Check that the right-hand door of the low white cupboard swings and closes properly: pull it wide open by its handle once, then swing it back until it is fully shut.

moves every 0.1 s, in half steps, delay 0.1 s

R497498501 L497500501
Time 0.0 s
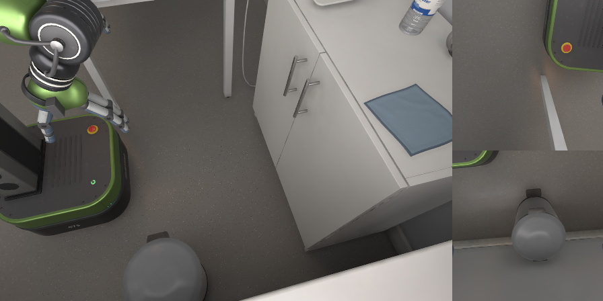C561 R427619327500600500597500524126t500425646i512574647m488574647e364531333 L395630419500600500403500476126t500575645i512426647m488426647e338531437

R499500502
R499506502e503506499 L498506499e503506499
R500512500e503514499 L500512500e503514499
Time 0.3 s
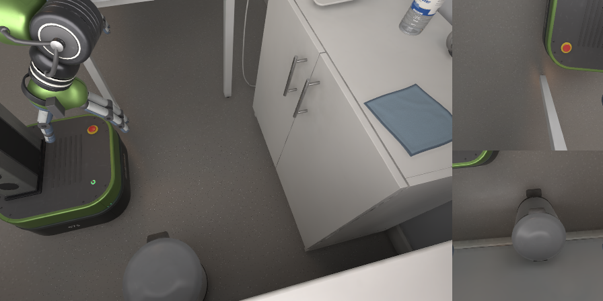C561 R428619327500600500597500524126t500425646i512574647m488574647e364531333 L395630419500600500403500476126t500575645i512426647m488426647e338531437

R498520499e500524500 L500520500e500524500
R498528499e500530500 L499528502e500530500
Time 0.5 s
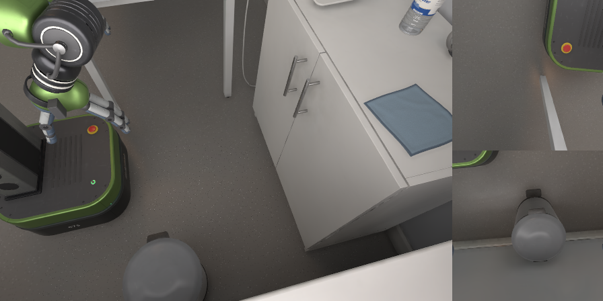C561 R428620327500600500597500524126t500425646i512574647m488574647e365532333 L395631419500600500403500476126t500575645i512426647m488426647e338532437

R497536501e500538500 L497536501e500538500
R497544501e500544500 L497544501e500544500
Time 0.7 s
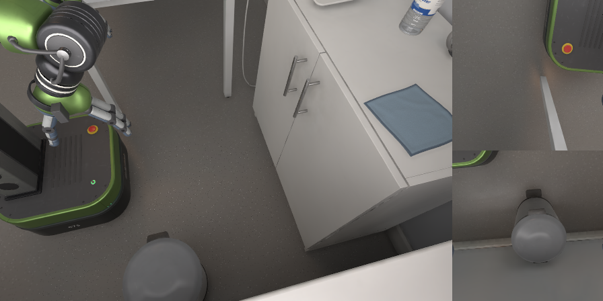C561 R428624327500600500597500524126t500425646i512574647m488574647e364536333 L395635419500600500403500476126t500575645i512426647m488426647e338536437

R497550501e503550499 L497552501e503548499
R497558501e504550501 L500558500e506550499
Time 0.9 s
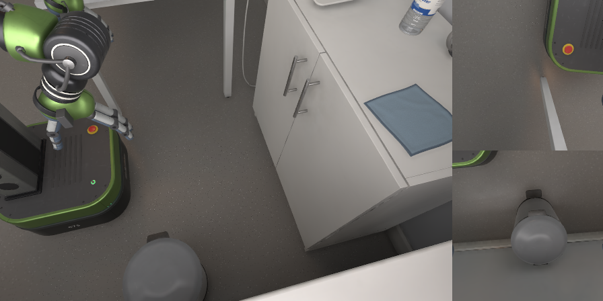C561 R427627327500600500597500524126t500425646i512574647m488574647e364538333 L395638419500600500403500476126t500575645i512426647m488426647e338538437

R499562502e507550500 L500562500e508550498
R499556502e504550501 L500556500e506550499
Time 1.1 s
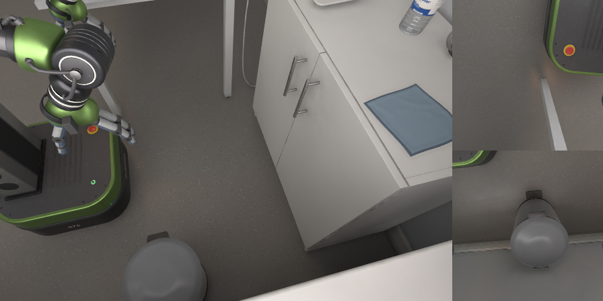C561 R427634327500600500597500524126t500425646i512574647m488574647e365545333 L395645419500600500403500476126t500575645i512426647m488426647e339545437

R500552500e503550499 L497554501e503550499
R498550499e500550500 L497550501e500550500
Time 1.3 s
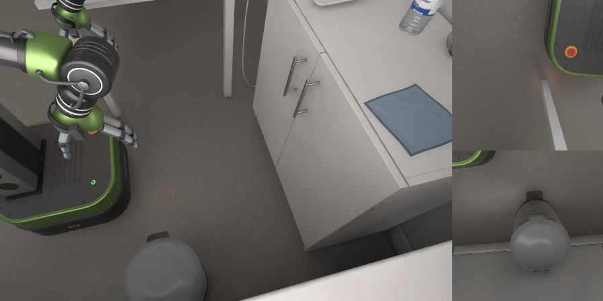C561 R428639327500600500597500524126t500425646i512574647m488574647e365549333 L395650419500600500403500476126t500575645i512426647m488426647e339549437

R497550501e500550500 L497550501e500550500
R497546501e500550500 L497546501e500550500
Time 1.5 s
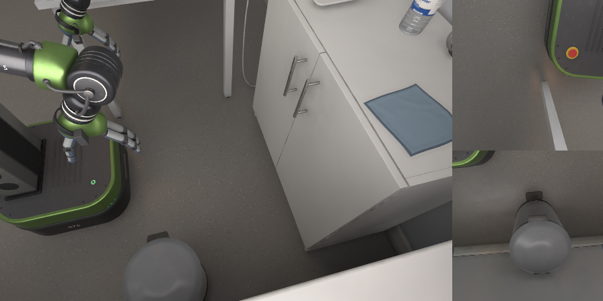C561 R428642327500600500597500524126t500425646i512574647m488574647e365551333 L395653419500600500403500476126t500575645i512426647m488426647e339551437

R497548501e500550500 L497548501e500550500
R498546499e500550500 L497548501e500550500
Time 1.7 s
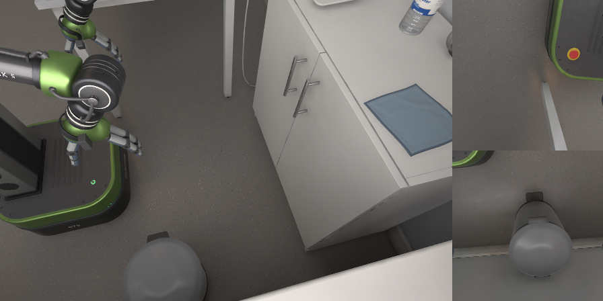C561 R427648327500600500597500524126t500425646i512574647m488574647e365558333 L395658419500600500403500476126t500575645i512426647m488426647e339558437

R500550500e502550501 L500550500e503550499
R500548500e500550500 L500548500e500550500
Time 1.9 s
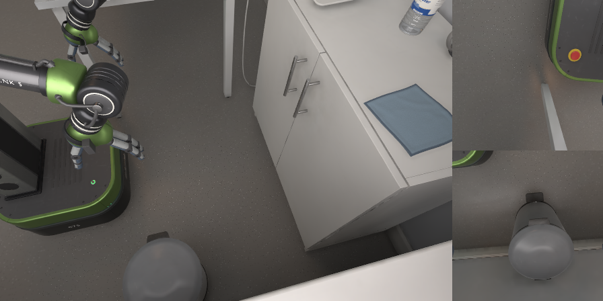C561 R427651327500600500597500524126t500425646i512574647m488574647e365560333 L395662419500600500403500476126t500575645i512426647m488426647e339560437

R499552502e502550501 L500552500e503550499
R497550501e500550500 L497550501e500550500
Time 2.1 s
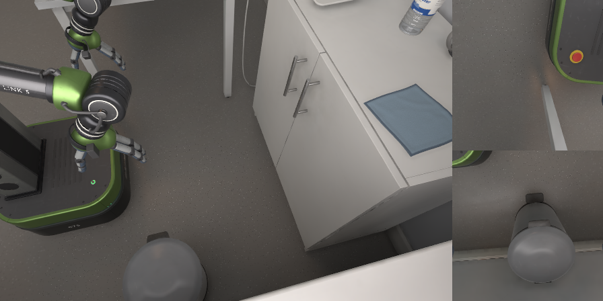C561 R428657327500600500597500524126t500425646i512574647m488574647e365567333 L395667419500600500403500476126t500575645i512426647m488426647e339567437

R497548501e500550500 L497550501e500550500
R497546501e500550500 L497548501e500550500
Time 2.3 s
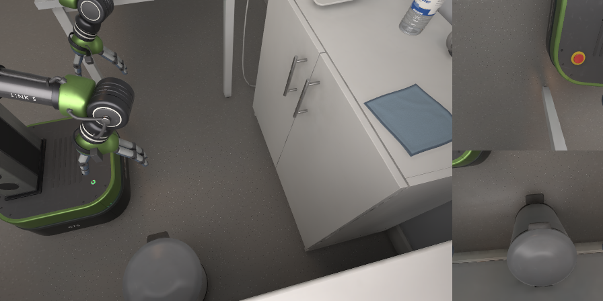C561 R428660327500600500597500524126t500425646i512574647m488574647e365569333 L395671419500600500403500476126t500575645i512426647m488426647e339569437

R498548499e500550500 L499548502e500550500
R500548500e500550500 L500548500e500550500
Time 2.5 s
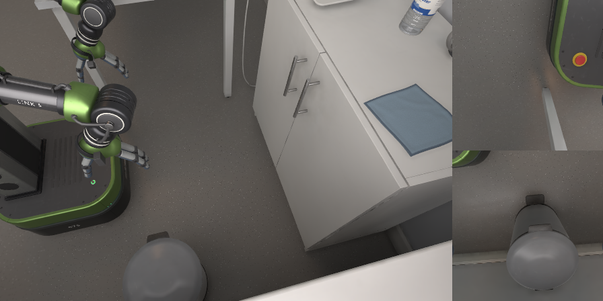C561 R427664327500600500597500524126t500425646i512574647m488574647e365574333 L395675419500600500403500476126t500575645i512426647m488426647e339574437

R500552500e503552499 L500552500e503552499
R499550502e500552500 L498552499e500552500
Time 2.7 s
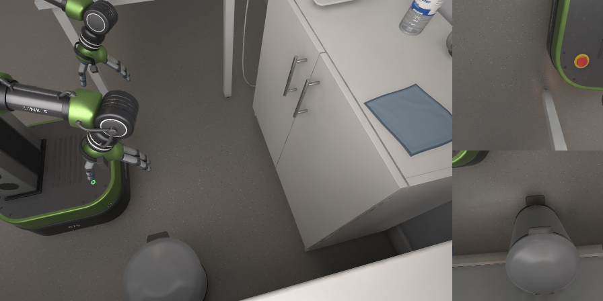C561 R427669326500600500597500524126t500425646i512574647m488574647e365578333 L395680419500600500403500476126t500575645i512426647m488426647e339578437

R497550501e500552500 L497550501e500552500
R497550501e500550500 L497550501e500550500
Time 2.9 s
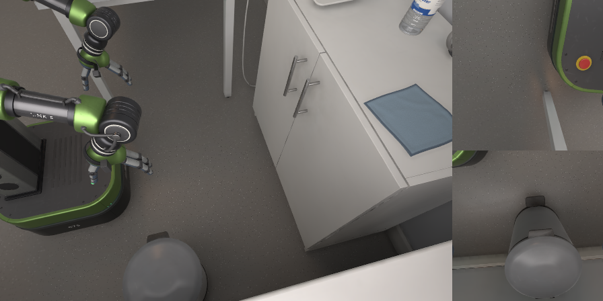C561 R428673327500600500597500524126t500425646i512574647m488574647e365583333 L395684419500600500403500476126t500575645i512426647m488426647e339583437

R498550499e502550501 L499550502e502550501
R500548500e502550501 L500550500e500550500
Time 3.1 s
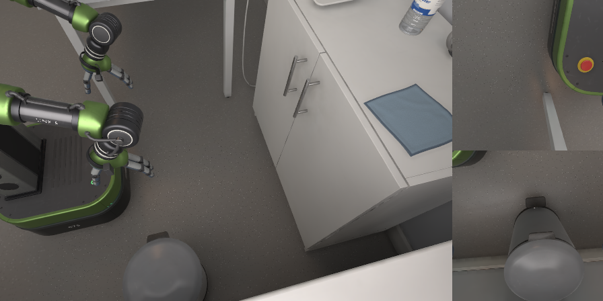C561 R427678327500600500597500524126t500425646i512574647m488574647e365587333 L394689419500600500403500476126t500575645i512426647m488426647e339587437

R500550500e502552501 L500550500e500552500
R499552502e502552501 L498552499e500552500
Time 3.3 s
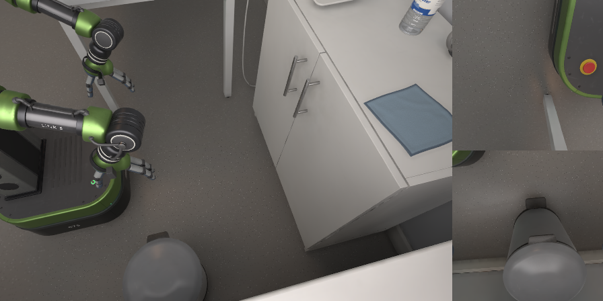C561 R428683327500600500597500524126t500425646i512574647m488574647e365594333 L395694419500600500403500476126t500575645i512426647m488426647e339594437

R499550502e500552500 L497550501e500552500
R499548502e500552500 L497550501e500552500
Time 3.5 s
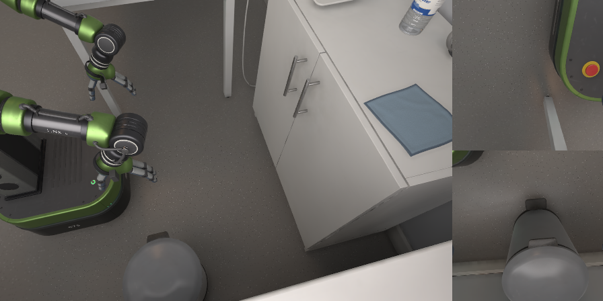C561 R427687327500600500597500524126t500425646i512574647m488574647e365596333 L395698419500600500403500476126t500575645i512426647m488426647e339596437

R498548499e500552500 L499550502e500552500
R498550499e500552500 L500550500e500552500
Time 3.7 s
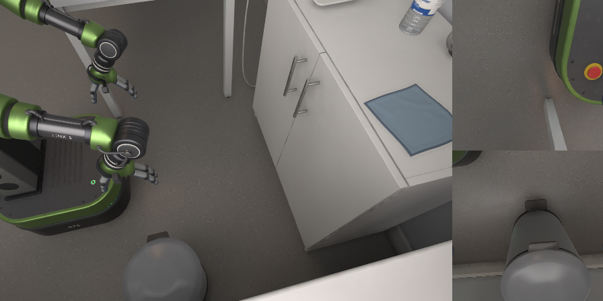C561 R428693327500600500597500524126t500425646i512574647m488574647e365603333 L394704419500600500403500476126t500575645i512426647m488426647e339603437

R498552499e500552500 L500550500e500552500
R499552502e500552500 L500552500e503552499
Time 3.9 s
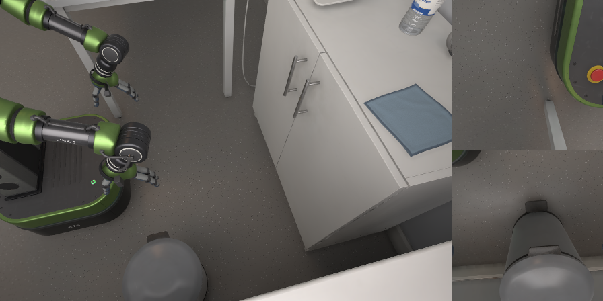C561 R427697327500600500597500524126t500425646i512574647m488574647e365608333 L395708419500600500403500476126t500575645i512426647m488426647e339608437

R499552502e500552500 L498552499e500552500
R499552502e500552500 L500552500e500552500
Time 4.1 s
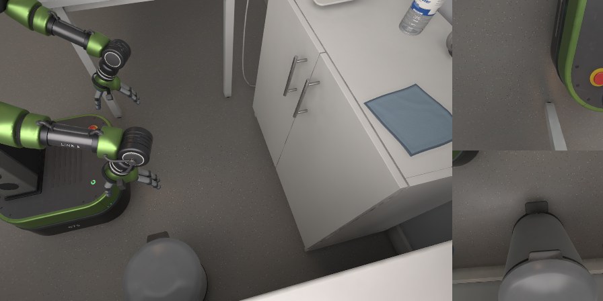C561 R427701327500600500597500524126t500425646i512574647m488574647e365610333 L395712419500600500403500476126t500575645i512426647m488426647e339610437

R498550499e500552500 L500550500e500552500
R498550499e500552500 L499550502e500552500
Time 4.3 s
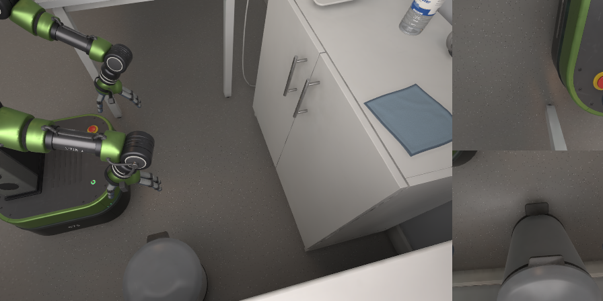C561 R427705327500600500597500524126t500425646i512574647m488574647e365615333 L395716419500600500403500476126t500575645i512426647m488426647e339615437

R498548499e500552500 L499550502e500552500
R500546500e500552500 L497548501e497552501
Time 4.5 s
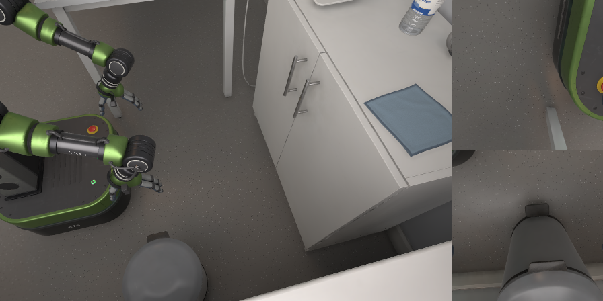C561 R427710327500600500597500524126t500425646i512574647m488574647e365619333 L395721419500600500403500476126t500575645i512426647m488426647e339619437

R499540502e497552501 L498542499e494552501
R499534502e496546499 L498534499e494546501
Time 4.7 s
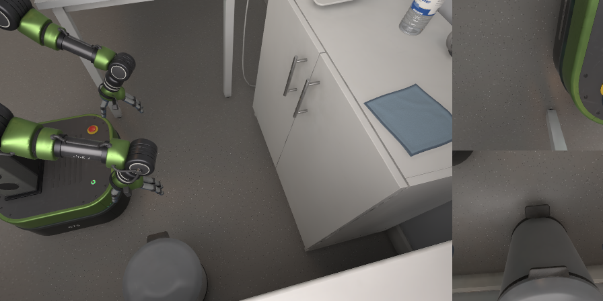C561 R428715327500600500597500524126t500425646i512574647m488574647e365626333 L395726419500600500403500476126t500575645i512426647m488426647e339626437

R497526501e497534501 L500526500e497534501
R500518500e500520500 L500518500e500522500
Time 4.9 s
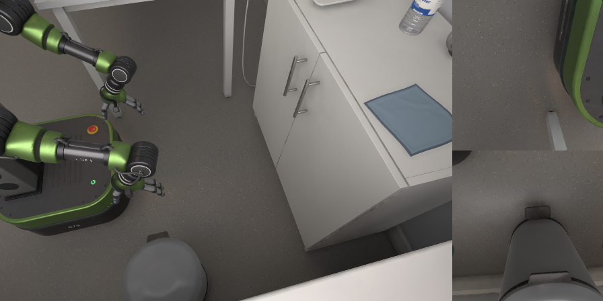C561 R427717327500600500597500524126t500425646i512574647m488574647e364630333 L395728419500600500403500476126t500575645i512426647m488426647e338630437

hold
hold
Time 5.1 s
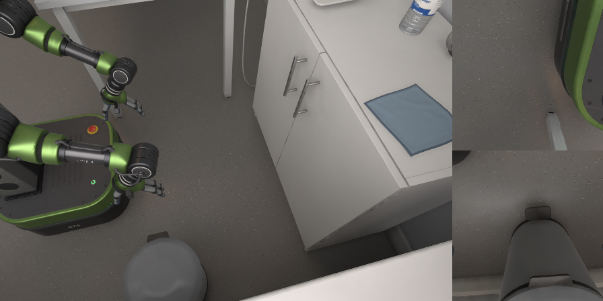C561 R427718327500600500597500524126t500425646i512574647m488574647e364631333 L395729419500600500403500476126t500575645i512426647m488426647e338631437

hold
R513488506498494496500t500502500i500498500m500498500
R530474516495488489500t500504501i500497501m500497501
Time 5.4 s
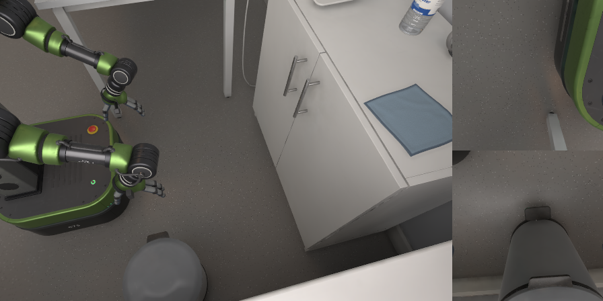C561 R428719327500600500597500524126t500425646i512574647m488574647e364631333 L395730419500600500403500476126t500575645i512426647m488426647e338631437

R554456527492478483500t500514504i500490503m500490503 L502500501501500498500
R570444533488472478500t500504500i500496500m500496500 L503500502
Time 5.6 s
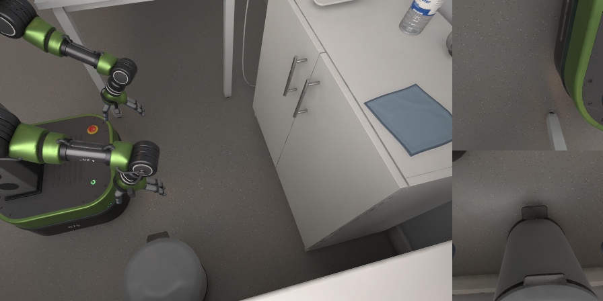C561 R431716328503600499596497528126t500428646i512571647m488571647e365631333 L395730419500600500403500476126t500575645i512426647m488426647e338631437

R581436538486468474500 L504500501501500496500
R584434540487466472500t500498497i500500498m500500498 L506500502
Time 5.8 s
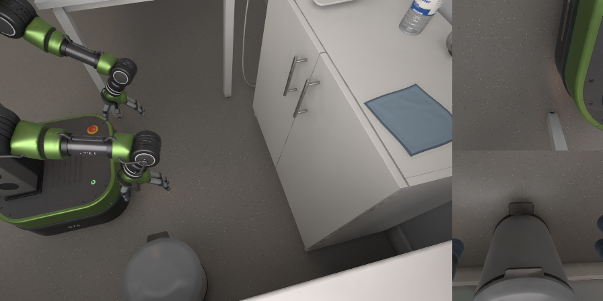C561 R436712330508600496594493534115t500435648i512566649m488566649e365631334 L395730419500600500403500476126t500575645i512426647m488426647e338631437

R584436540487466472500t500501499i500498499m500498499 L506500502501500496500
R585436538487466472500t500503499i500497499m500497499 L508500503501500496500
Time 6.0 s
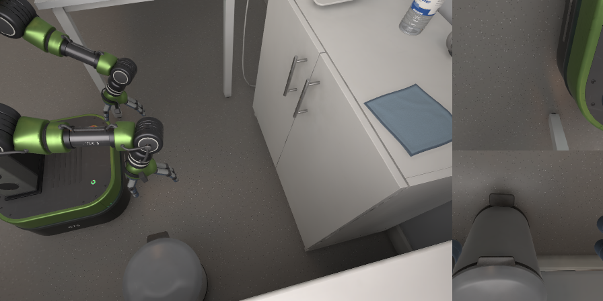C561 R443707333517598494589487544117t500432646i512567647m488567647e366631335 L395730419502600500403502476126t500575645i512426647m488426647e338631437

R585438538487466472500t500505500i500496500m500496500 L508500503502500494500
R585440538487466472500t500505500i500496500m500496500 L508500503502500494500
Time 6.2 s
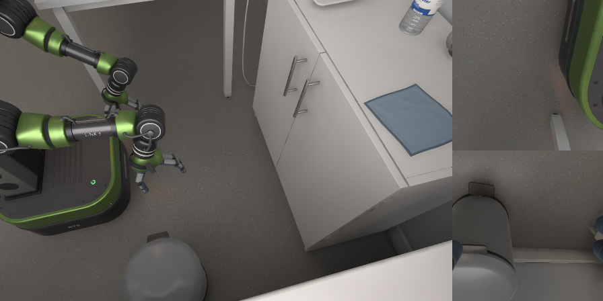C561 R451701337526596492582482554113t500434646i512565647m488565647e367630336 L396730419503600501403503476126t500575645i512426647m488426647e338631437

R585442538487466472500t500505500i500495500m500495500 L508498503502500494500
R585444538487466472500t500505500 L511498502502500494500
